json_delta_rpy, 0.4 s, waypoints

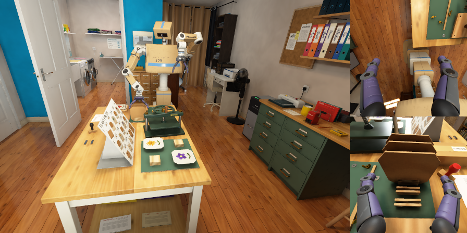R 600 -272 892, 87 0 -50, 0 -100 0, 126, tips 0 -81 142, 0 81 143. L 389 128 1183, 0 0 -100, 0 -100 0, 126, tips 0 75 146, 0 -74 147. Base. Camera 2044 -182 1464, -90 15 -41, 15 99 5

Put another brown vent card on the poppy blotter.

{"right": {"position": {"x": 24.7, "y": 0.4, "z": -17.5}, "rotation": {"roll": 0.4, "pitch": -0.5, "yaw": 0.0}, "thumb": {"thumb_x": 0.0, "thumb_y": 10.0, "thumb_z": 4.0}, "index": {"index_x": 0.0, "index_y": -9.0, "index_z": 4.0}}, "left": {"position": {"x": 0.3, "y": 0.3, "z": -0.1}}, "base": {"forward": -0.1, "left": -0.2, "turn_left": 0.0}}
